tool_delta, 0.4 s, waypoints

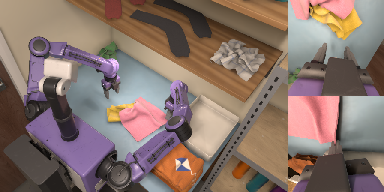R 189 1152 819, -17 97 -20, 62 26 74, 3. L -140 1072 920, 0 100 0, -76 0 -65, 58. Base. Camera 1189, 3 76 65, 100 -4 0

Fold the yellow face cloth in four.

R500500500499501500499 L511502501503498482494 B500500500
